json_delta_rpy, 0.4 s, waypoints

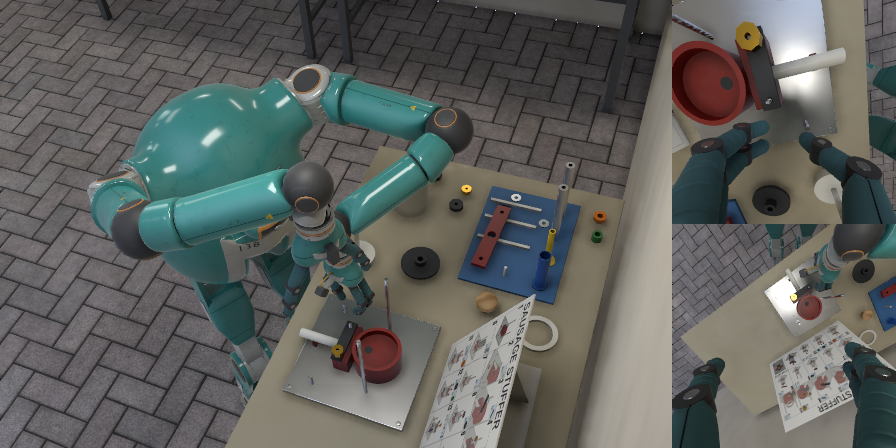R 501 -66 451, 0 0 -100, 0 100 0, 126, tips 0 -75 146, 12 74 147, -12 74 147. L 351 65 101, 6 3 -100, -97 -23 -7, 32, tips 0 25 145, 12 -24 147, -12 -24 146. Base. Camera 1136 -406 1463, -55 33 -77, 60 79 -10

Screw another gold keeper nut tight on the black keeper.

{"right": {"position": {"x": -0.2, "y": 0.2, "z": -0.2}}, "left": {"position": {"x": -11.3, "y": 43.0, "z": 40.9}, "rotation": {"roll": -1.4, "pitch": 0.0, "yaw": 21.0}, "thumb": {"thumb_x": 0.0, "thumb_y": 0.1, "thumb_z": 0.0}, "index": {"index_x": 0.0, "index_y": 0.1, "index_z": -0.1}, "middle": {"middle_x": 0.0, "middle_y": -0.4, "middle_z": 0.0}}, "base": {"forward": 0.2, "left": -0.6, "turn_left": 0.1}}
